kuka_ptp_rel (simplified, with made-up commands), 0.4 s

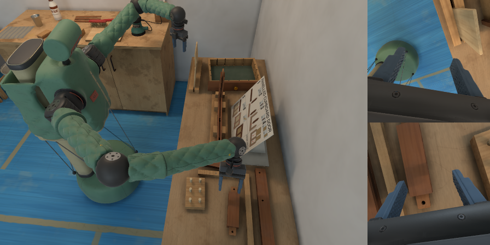R joints 112 47 -125 81 84 -93 -53, 881 -538 88, -8 -49 -87, -99 14 1, 74. L joints 118 64 -97 118 -70 100 -75, 627 326 281, 0 0 -100, 75 -66 0, 74. Torso joints 499. Base. Camera 721 -1030 1096, -4 66 -75, 100 3 -3

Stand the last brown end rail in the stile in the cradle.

R: PTP_REL {A1 -3.59, A2 1.46, A3 2.83, A4 -5.74, A5 -2.90, A6 1.28, A7 -5.49}
